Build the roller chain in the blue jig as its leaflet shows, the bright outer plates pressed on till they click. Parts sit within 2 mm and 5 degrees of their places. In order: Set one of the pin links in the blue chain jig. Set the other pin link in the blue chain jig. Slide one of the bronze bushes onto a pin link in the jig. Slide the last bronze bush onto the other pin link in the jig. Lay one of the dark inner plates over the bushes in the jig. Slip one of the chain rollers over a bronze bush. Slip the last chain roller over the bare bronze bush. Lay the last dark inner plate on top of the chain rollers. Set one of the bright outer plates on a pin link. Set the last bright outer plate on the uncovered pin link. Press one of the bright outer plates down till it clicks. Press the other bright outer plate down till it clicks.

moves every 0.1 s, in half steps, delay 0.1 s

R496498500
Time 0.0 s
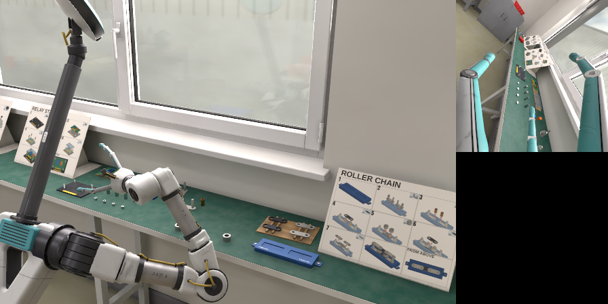C520 R395661623438515577568462562175t500404700i583548700m417548700e488721549

R496492500t500506500i495497500m505497500
R496482498t500512500i490494500m510494500
R496478498t500512500i490494500m510494500
Rt500511500i491495500m509495500
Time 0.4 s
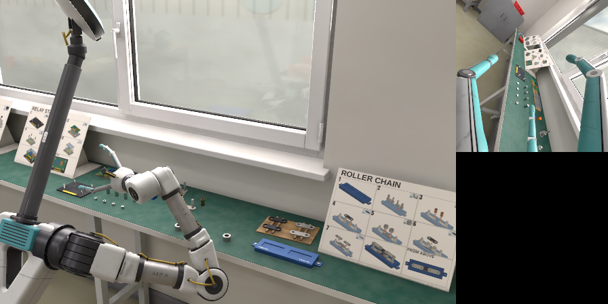C520 R395660623438515577568462562160t500414700i575543700m425543700e489720550

Rt500511500i490495500m510495500
Rt500511500i491495500m509495500
Rt500511500i491495500m509495500
Rt500511500i491494500m509494500
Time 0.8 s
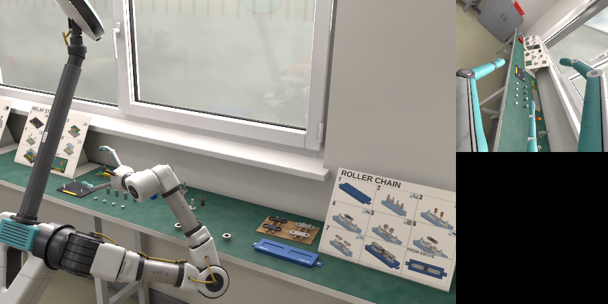C520 R395659623438515577568462562133t500428700i563537700m437537700e489718550

Rt500511500i491494500m509494500
Rt500511500i490494500m510494500
R496496500t500511500i490495500m510495500
R493494501t500511500i490495500m510495500
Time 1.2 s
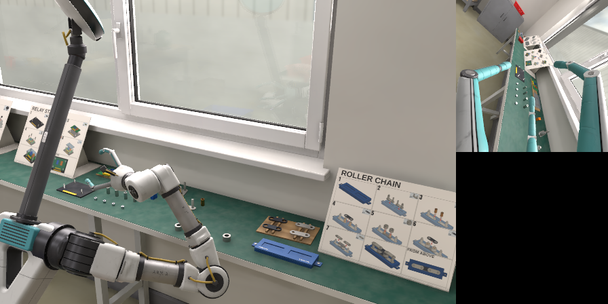C520 R395659623438515577568462562104t500443700i551529700m449529700e489718550

Rt500512500i490494500m510494500
Rt500512500i490494500m510494500
Rt500512500i490494500m510494500
Rt500512500i489494500m511494500
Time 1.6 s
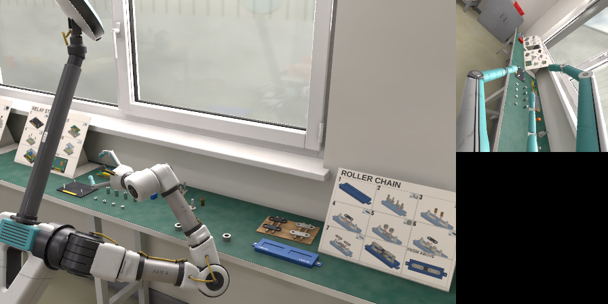C520 R395658623438515577568462562074t500458700i538522700m462522700e489718551

Rt500512500i489494500m511494500
Rt500513500i489494500m511494500
Rt500512500i489494500m511494500
R496496498t500506500i491494500m509494500
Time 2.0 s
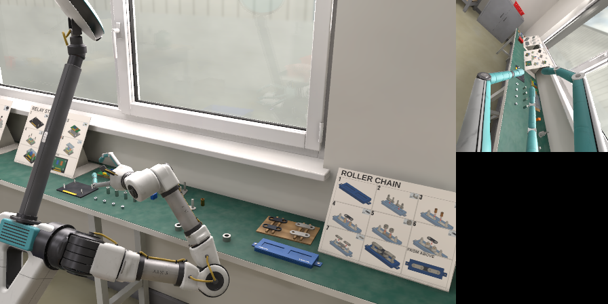C520 R395658623438515577568462562042t500475700i525515700m475515700e489718551

R495490497t500503500i495497500m505497500
R496480495501500498500t500504499i497498499m503498499e493498492
R494470495t500501500i499499500m501499500e488488487
R494460495e485482481
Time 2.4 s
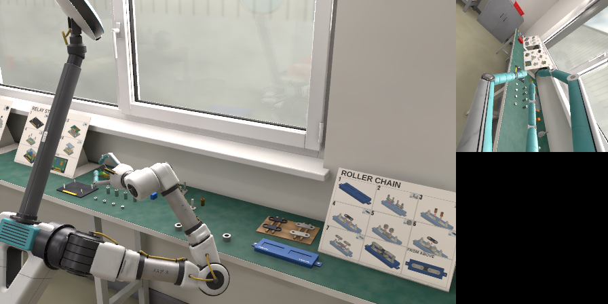C520 R395657623438515577568462562026t500482699i518510699m482510699e490716551

R493454496e483476480
R494446499e481468479
R495436497503500499500e480460478
R496428495e482452482
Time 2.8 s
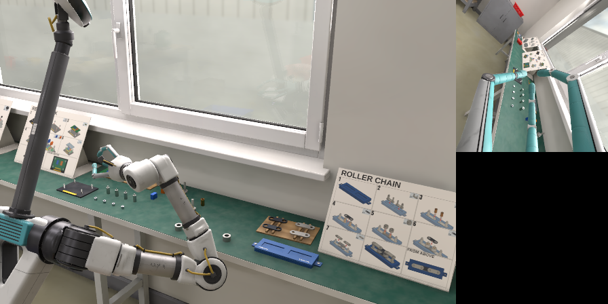C520 R394649622438515577568461562027t500480700i517510700m483510700e487710548

R495432497e484452483
R496438498e483456485
R496446500e481464481
R496448498e480464478
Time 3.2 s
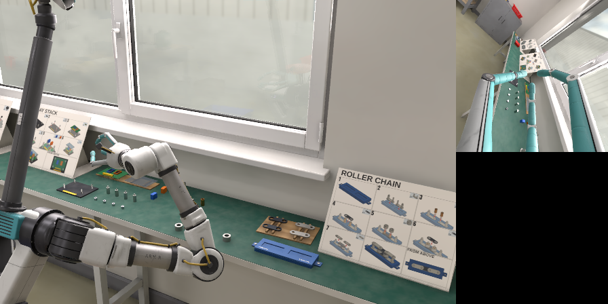C520 R394638622438514577568461562027t500480700i517510700m483510700e485700546

R496446500e481462479
R496446498e481462479
R496448500e481462479
R496450500e482464477
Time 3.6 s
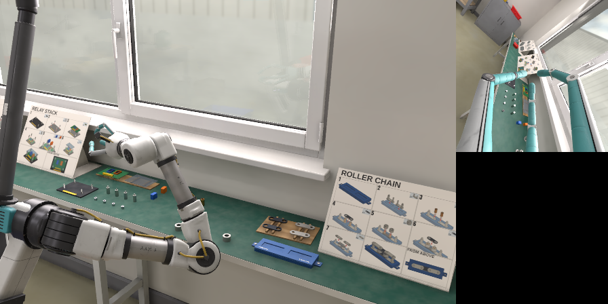C520 R394629622438514577568460562027t500480700i517510700m483510700e482693543

R496450500e482462477
R496448498e481462479
R498444499e483458480
R497444501e483456480
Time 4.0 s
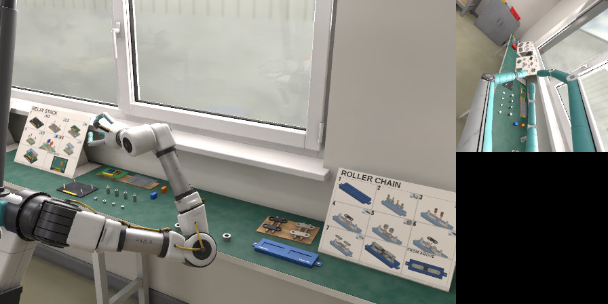C520 R394621622438514577568461562027t500480700i517510700m483510700e480685541

R497446501e484456478
R497448501e484458478
R497450501e484458478
R497450501e485458481
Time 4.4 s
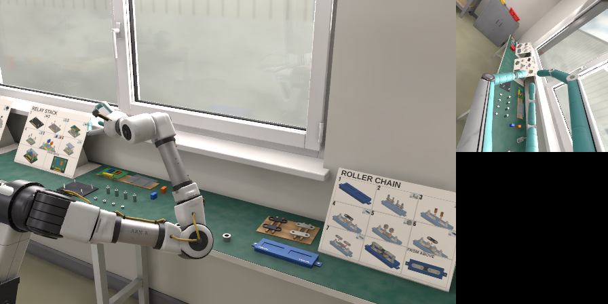C520 R394612622438514577568460562027t500480700i517510700m483510700e477677538

R497450501e487458482
R497450501e488458485
R497450501e488458485
R496450500e489458483
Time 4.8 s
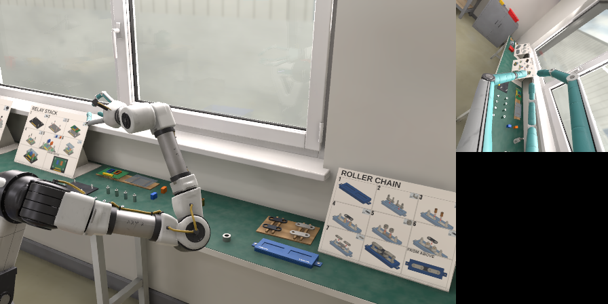C520 R394604622438514577568460562027t500480700i517510700m483510700e475669536

R497452501e489458483
R497454501e489458483
R497452501497500501500e489458486
R497450501e490454484
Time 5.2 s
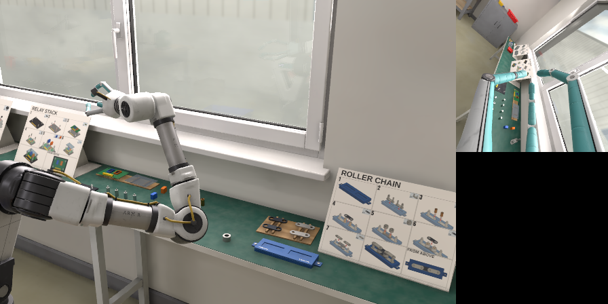C520 R394596622438514577568461562027t500480700i517510700m483510700e473661534

R497450501e490454484
R497450501e491454482
R497450501e490454484
R497448501e492452485
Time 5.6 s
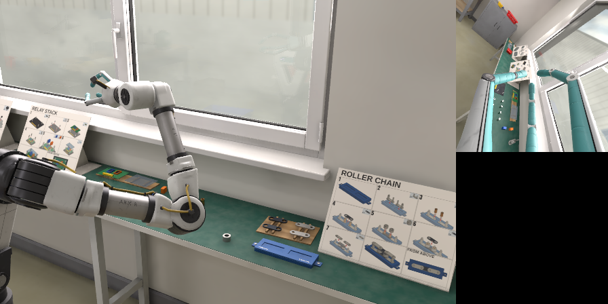C520 R394588623438515577568462562027t500480700i517510700m483510700e472652532

R497448501e492454485
R496448503e492452485
R496452503e494454481
R497458501e493458478
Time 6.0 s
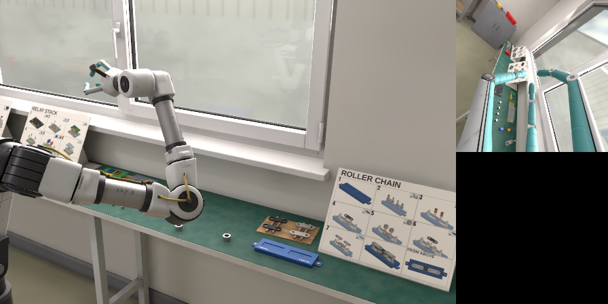C520 R394579623438515577568462562027t500480700i517510700m483510700e470644531

R497466501e495466479
R497474501e497476485
R497484501e499486488
Re499494493
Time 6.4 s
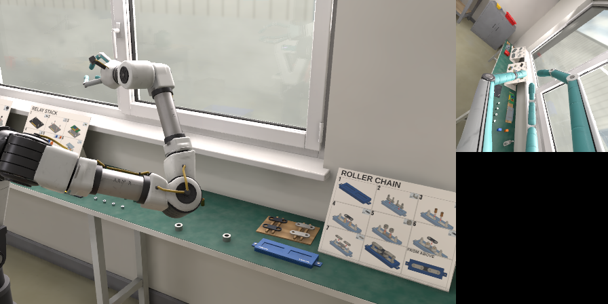C520 R394574623438515577568462562027t500480700i517510700m483510700e470637528

hold
hold
hold
hold
B506495500
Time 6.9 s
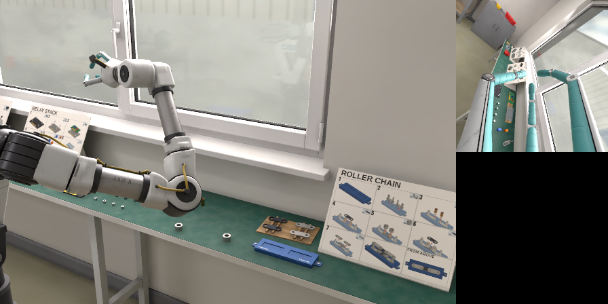C520 R395574623438515577568462562027t500480700i517510700m483510700e470636528

B516487500
B528478500
R511500501499500502500 B537471500
B544465500
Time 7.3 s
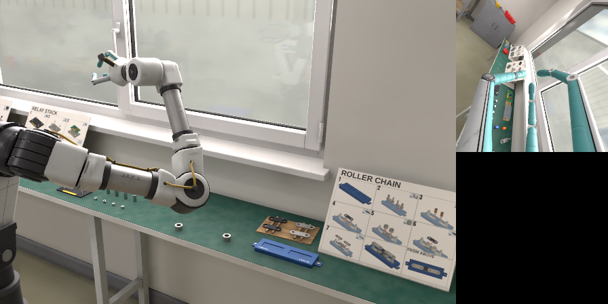C520 R403574628438515577568461562027t500480700i517510700m483510700e477636531

B548462500
B549462500
B546465500
B541469500
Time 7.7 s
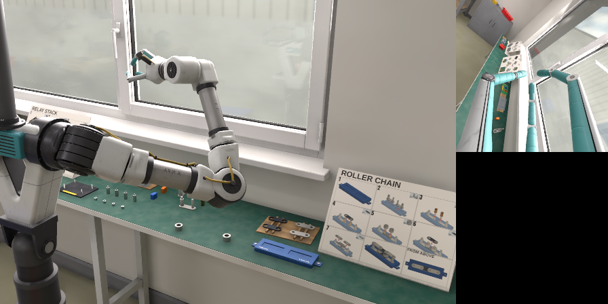C520 R428574639438515577568462562027t500480700i517510700m483510700e499636541

R485496499 B533475500
B523483500
B512491500
hold
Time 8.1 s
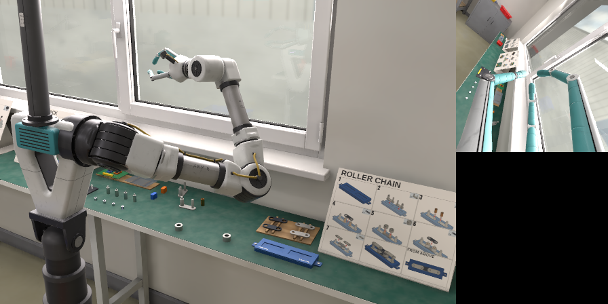C520 R443574646438515577568462563027t500480700i517510700m483510700e516635550

hold
hold
hold
hold
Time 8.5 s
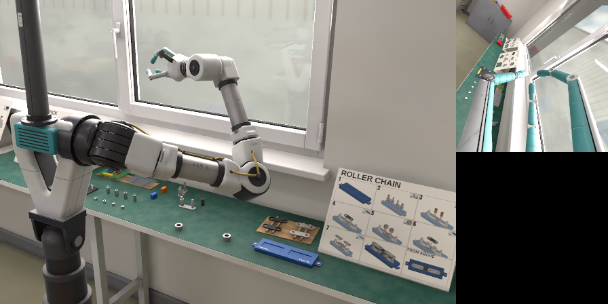C520 R441574646438515577568462563027t500480700i517510700m483510700e517635551

hold
hold
hold
hold
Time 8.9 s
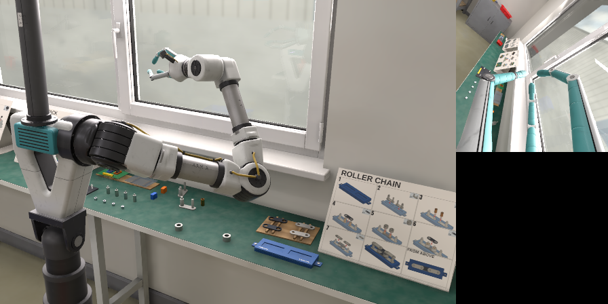C520 R442574646438515577568462563027t500480700i517510700m483510700e517636550

hold
R494498499
R484496496498496504500e500502496
R468494493495490511500e502500496
R450492488491484518500e502496496
R434488484486480527500e504494497
R421484480480474535500e503492499
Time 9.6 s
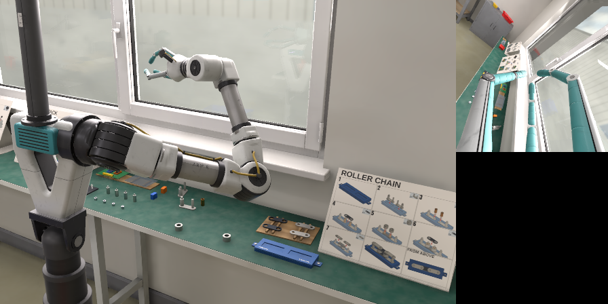C520 R438573644434514574567467566027t500480700i517510700m483510700e517635550

R412480475473470544500e504490500
R408476473465466552500e504486500
R409474476454466559500e506486501
R417470482445466568500e504484500
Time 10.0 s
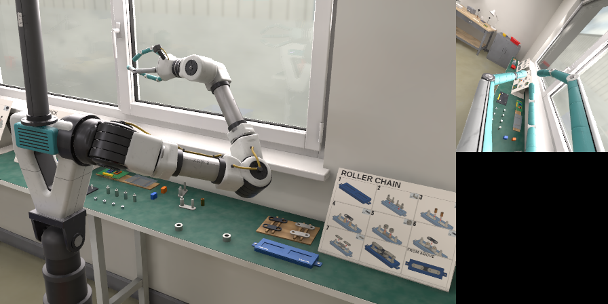C520 R423570640421507560560493580027t500480700i517510700m483510700e518632551

R429472497433470574500e507484499
R446478517421474579500e505482498
R463488542412482581500e506482496
R481506569402488582500e507480495
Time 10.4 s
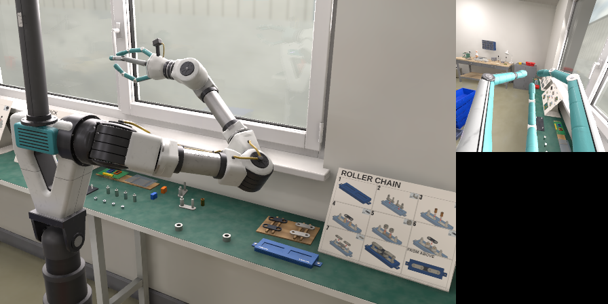C520 R411565637411492545537545582027t500480700i517510700m483510700e519627553

R496534595391498581500e509480491
R514570617383506579500e506480492
R530610630378516577500e506480488
R542652632376524571500e508478484
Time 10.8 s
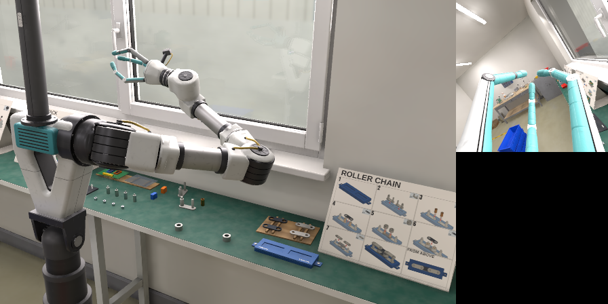C520 R409568652416480550500593537027t500480700i517510700m483510700e520623553

R553692624375532564500
R563728604374540557500
R571752577376544549500
R576766541382548541500e510472480
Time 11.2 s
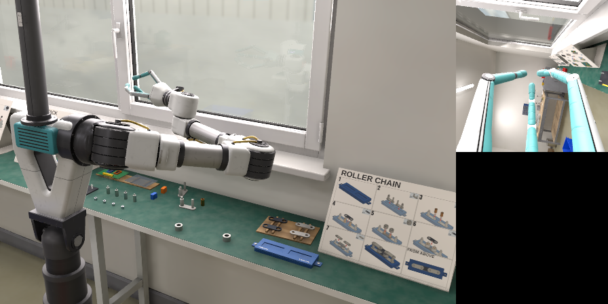C520 R419599675431496572463588470027t500480700i517510700m483510700e521619552

R579764509390548531500e510472480
R577754477398548524500e507476481
R569732452408544518500e507472486
R561704437418540514500e506474488
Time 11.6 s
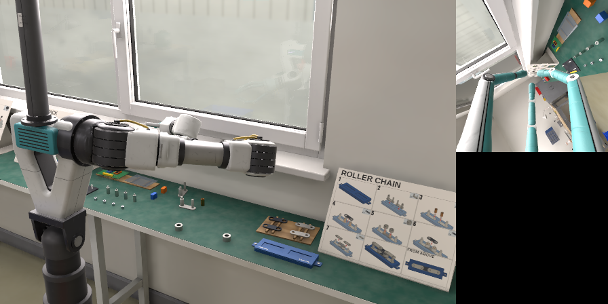C520 R433646680449534579435545438027t500480700i517510700m483510700e522616549

R553670431430534509500e505478491
R543634434443528507500e504480493
R529598443458522503500e503484495
R518562460472514502500e501490498
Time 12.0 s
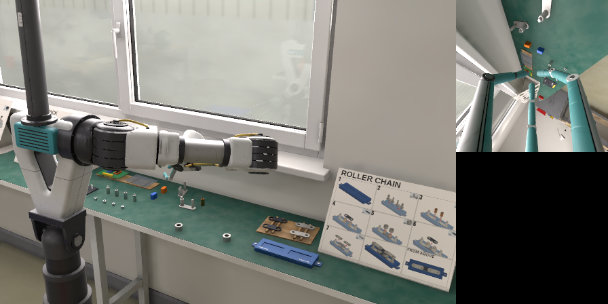C520 R445679669461563567420513441027t500480700i517510700m483510700e523614547

R509532478485508499500e501494498
hold
hold
hold
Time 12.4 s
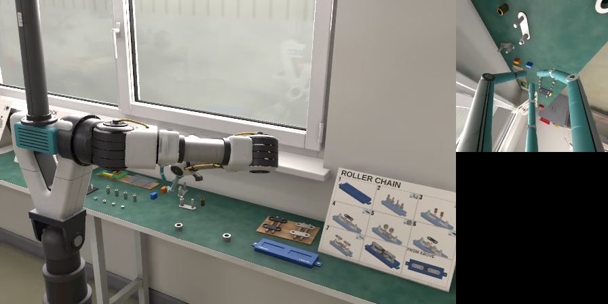C520 R448688663465570562416506446027t500480700i517510700m483510700e523613547

R498502508493500496500
R503508517486500493500
R509514531476500485500
R515518541467500481500
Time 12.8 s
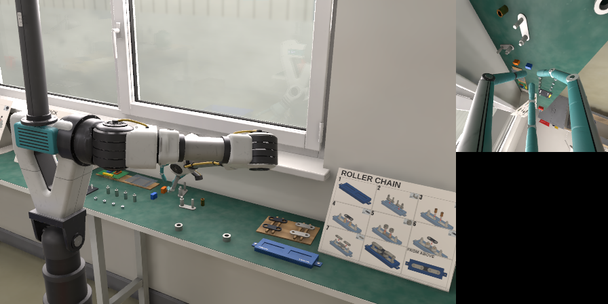C520 R448689664466573559416505446027t500480700i517510700m483510700e523611550

R517520547462500478500
R518522548458500476500
R517526547458500476500
R517526547459500475500e430446624
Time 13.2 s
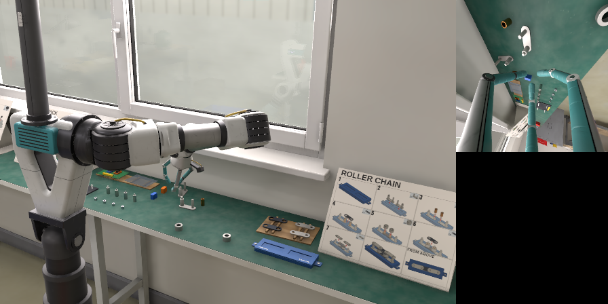C520 R452694671475586543417504445027t500480700i517510700m483510700e517600567

R515530546458500476500e423464620
R513532545458500476500
R511536539458500476500
R507538535462500478500
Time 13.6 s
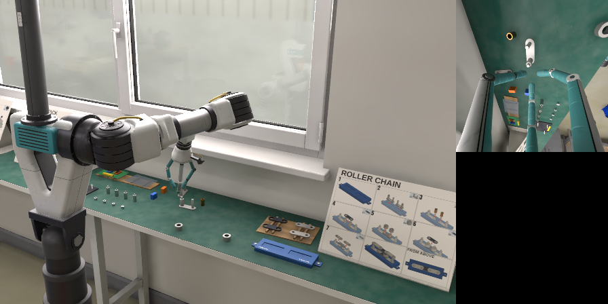C520 R456701677488597521417502444027t500480700i517510700m483510700e505594588

R502536523469500482500
R498530513478500486500
R498518504
R498508499
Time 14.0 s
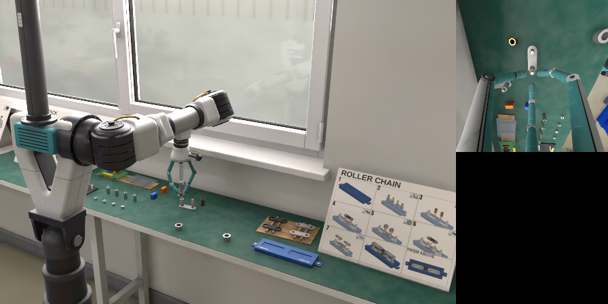C520 R458707681498600502418499443027t500480700i517510700m483510700e491597602

R499500497499500497500
hold
hold
hold
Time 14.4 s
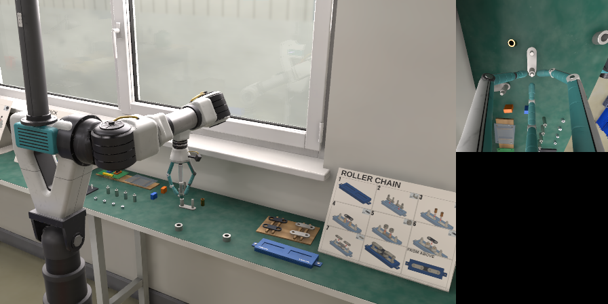C520 R458708681500600500418500443027t500480700i517510700m483510700e490598603

hold
hold
R498498499
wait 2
R501514498
R502530496
R500542496e494522504
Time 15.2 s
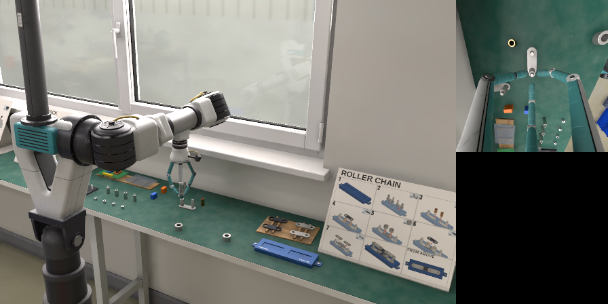C520 R458709681500600500418500443027t500480700i517510700m483510700e490598603

R499542497
R496528500
hold
hold
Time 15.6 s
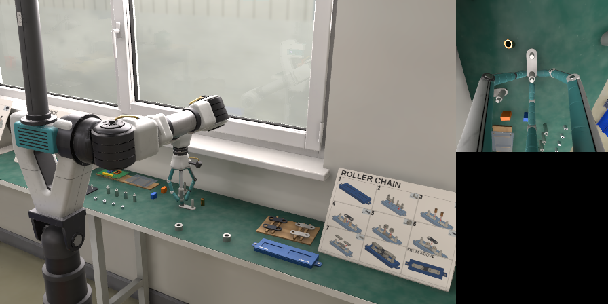C520 R458716681500600500418500443027t500480700i517510700m483510700e488601604

hold
hold
Rt500506500i495497500m505497500
hold
Rt500506500i495497500m505497500
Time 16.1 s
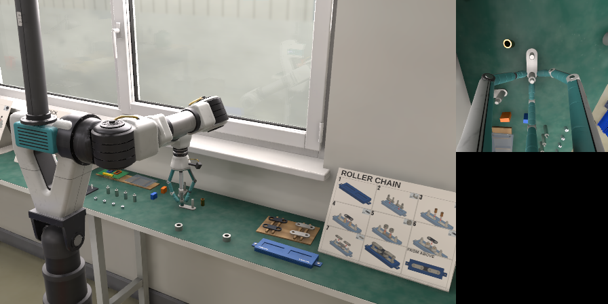C520 R458716681500600500418500443024t500482700i516509700m484509700e488602604

Rt500506500i495497500m505497500
Rt500506500i495497500m505497500
Rt500503499i497499499m503499499
Rt500508496i490494495m510495495
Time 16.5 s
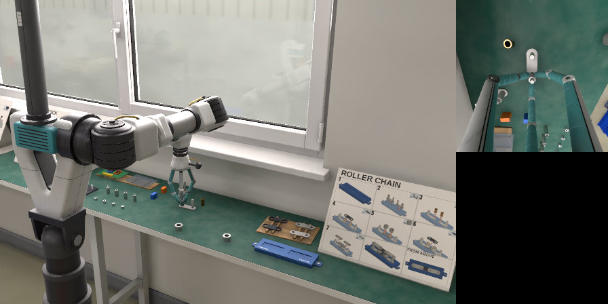C520 R458716681500600500418500443013t500488701i511506701m489506701e488602604

Rt500514494i482490492m518490492
Rt500517493i478487490m522487490
R498496499
hold
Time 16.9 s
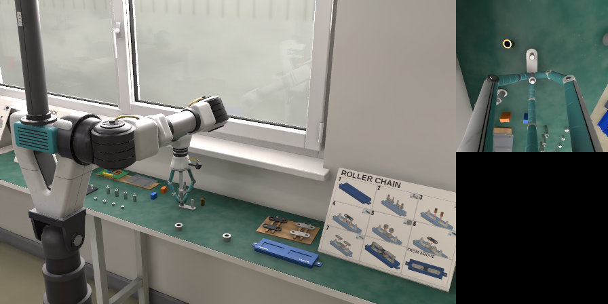C520 R458716681500600500418500443010t500490699i511506700m490506699e488602604

hold
R498484499503500499500
R499466497
R505442489506500496500
R517422475509502496500
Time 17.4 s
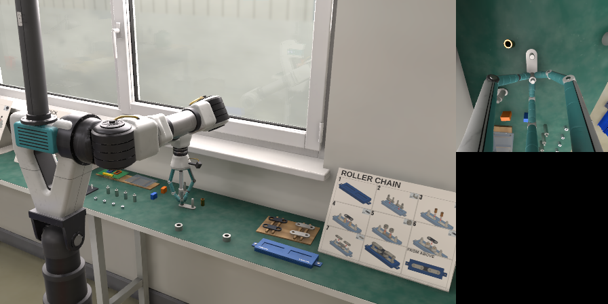C520 R458715681500600500418500443010t500490699i511506700m490506699e489601604

R540416453513502493500e562434435
R561424430515502492500e575432415
R578442414515502492500
R587458405514502494500
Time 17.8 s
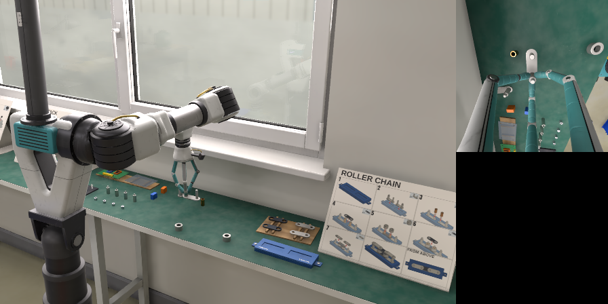C520 R465702675504600507417507444010t500490699i511506700m490506699e498590594

R590474400512502495500
R591484401509502496500e579514368
R591488401505502498500
R593490402503504499500t500515495i478488490
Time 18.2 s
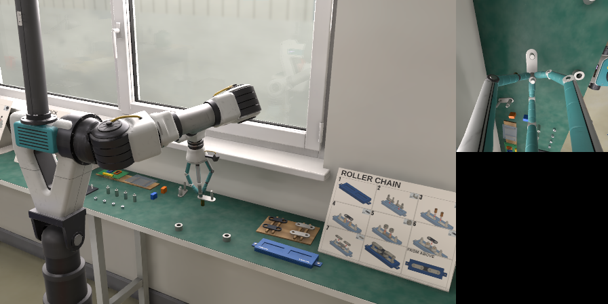C520 R480697660507599515417514446010t500490699i511506700m490506699e513586574

R594490404e550524368
R592494403498502504500e541532373
R595498403495502506500
R595500403492502507500
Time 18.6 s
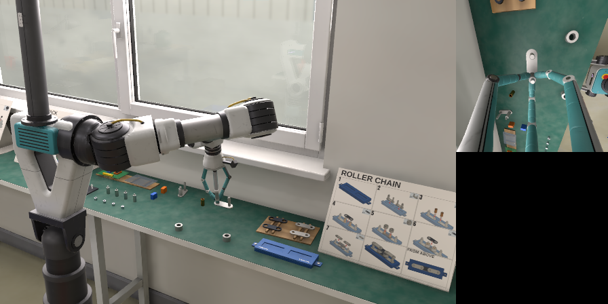C520 R497696644507598517416515448010t500490699i510506700m490506699e522591551

R597500403489502508500
R596502405486502511500
R597504408482502513500e503506432
R597508408479502514500e502506452
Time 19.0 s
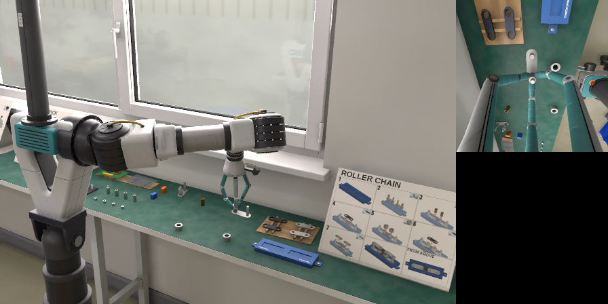C520 R514697627502599511415507448010t500490699i510506700m490506699e526594533

R596514410478502516500e501504467
R593524411477502515500e500508487
R581536420477502515500e501510507
R566544437479502514500
